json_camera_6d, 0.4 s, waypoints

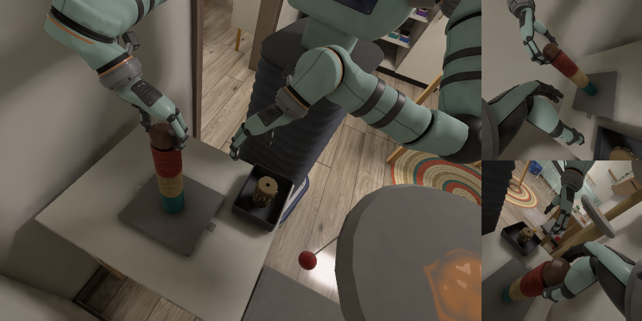R -145 -48 470, -14 60 79, 90 41 -16, 56, tips 12 5 104, 18 74 105, 4 74 105. L 23 -28 530, -14 59 79, 88 -29 38, 72, tips 13 4 104, 18 -81 105, 3 -81 105. Base. Camera 672, 15 -59 -79
{"right": {"position": [-0.145, -0.048, 0.470], "rotation": [0.420, -0.687, 0.592, 0.897, 0.414, -0.156], "gripper": 0.056, "thumb": [0.012, 0.005, 0.104], "index": [0.018, 0.074, 0.105], "middle": [0.004, 0.074, 0.105]}, "left": {"position": [0.023, -0.028, 0.530], "rotation": [-0.458, -0.749, 0.479, 0.877, -0.293, 0.381], "gripper": 0.072, "thumb": [0.013, 0.004, 0.104], "index": [0.018, -0.081, 0.105], "middle": [0.003, -0.081, 0.105]}, "base": [0.000, 0.000, 0.000]}

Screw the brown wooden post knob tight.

{"right": {"position": [-0.145, -0.047, 0.468], "rotation": [0.436, -0.676, 0.594, 0.888, 0.430, -0.163], "gripper": 0.045, "thumb": [0.012, 0.011, 0.104], "index": [0.017, 0.067, 0.105], "middle": [0.004, 0.069, 0.105]}, "left": {"position": [0.023, -0.028, 0.530], "rotation": [-0.469, -0.745, 0.474, 0.871, -0.302, 0.388], "gripper": 0.072, "thumb": [0.013, 0.004, 0.104], "index": [0.018, -0.082, 0.105], "middle": [0.003, -0.082, 0.105]}, "base": [0.000, 0.000, -0.001]}
